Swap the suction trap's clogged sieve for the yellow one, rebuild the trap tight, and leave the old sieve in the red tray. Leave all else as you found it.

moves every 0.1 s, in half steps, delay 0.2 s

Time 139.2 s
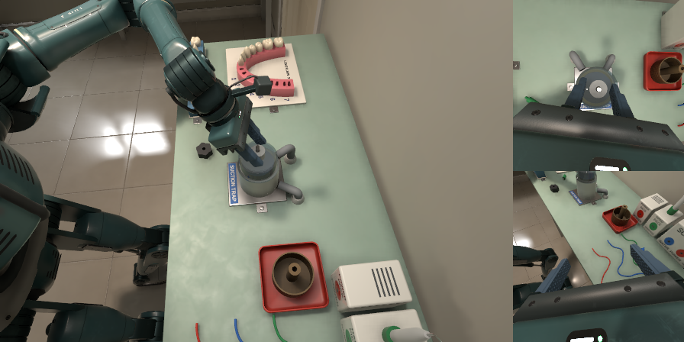C559 R459613236543561567590473467110e389635179 L499619334547588493487499401043e437578403

L473442518495476512500
L452458531495468516521
L431482546493464518500
L421500553493464518500
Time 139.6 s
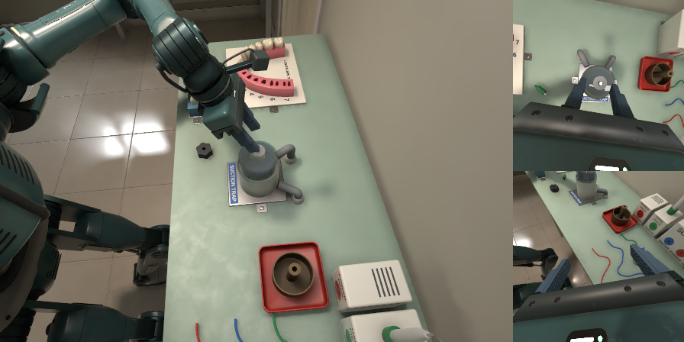C559 R459613236543561567590473467110e389635179 L493608338541591497503496400048e435573404

L421514551493464520500
L429522546495464520500
L435532540495464520500e462506530
L444542537495464520500
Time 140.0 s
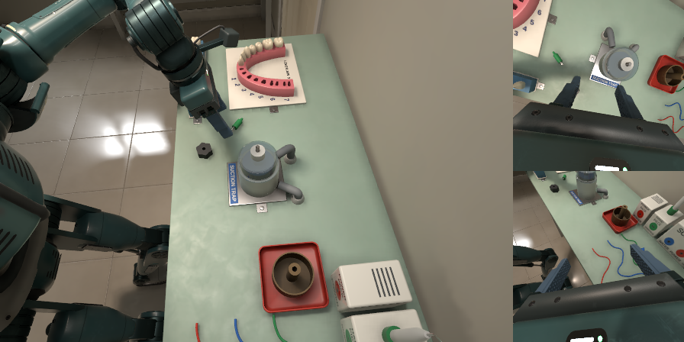C559 R459612236543561567590473467110e389635179 L478610348529596502529493405064e427574411

L450550531493464520500
L458560524493464520500
L467566518493464518500
L475574513495464518500
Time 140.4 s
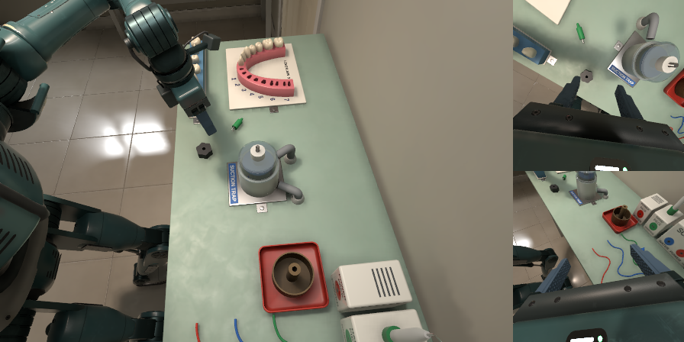C559 R459612236543561567590473467110e389635179 L467620355515599503553494416064e420577416

L484582507495466518500
L490576503495472514500
L494556502495482510500
L498532500498490506500
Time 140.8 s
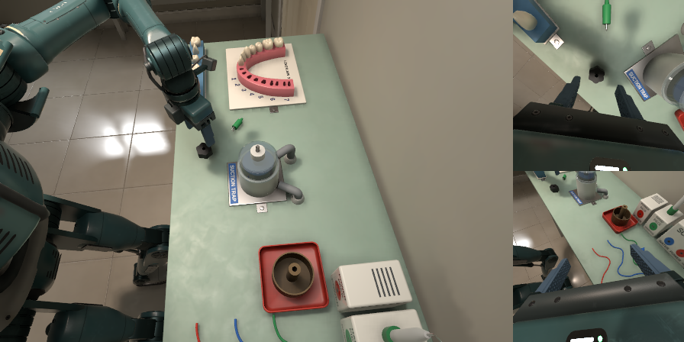C559 R459613236543561567590473467110e389635179 L463636356502600501572499431064e419584417

L500514500
hold
hold
L500524500500500498494
